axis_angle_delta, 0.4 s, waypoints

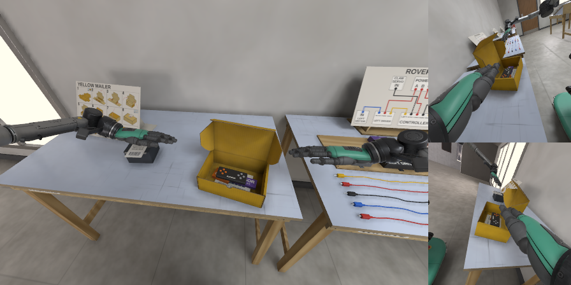R 481 -264 939, -21 40 -89, 37 88 30, 30, tips 56 104 74, 27 144 97, 4 153 102, -17 144 98, -40 123 85. L 495 303 936, -20 -40 -89, -37 88 -31, 30, tips 55 -104 75, 27 -145 95, 5 -153 102, -17 -145 97, -40 -123 85. Base. Head 8 35. Camera 125 12 1345, 76 11 -64, 14 -99 -1

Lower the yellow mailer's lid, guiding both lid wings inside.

right position: 0.0 0.0 0.0; rotation: -0.81 0.13 -0.57 0.1; middle: 0.0 -0.1 0.1; ring: 0.0 0.0 0.0; little: 0.0 0.0 0.1
left position: -0.1 0.0 0.0; gripper: 3.1; thumb: 0.0 0.0 0.0; index: 0.0 0.0 0.0; ring: 0.0 0.0 0.0; little: 0.0 0.0 0.1
base: 3.3 2.9 -4.9
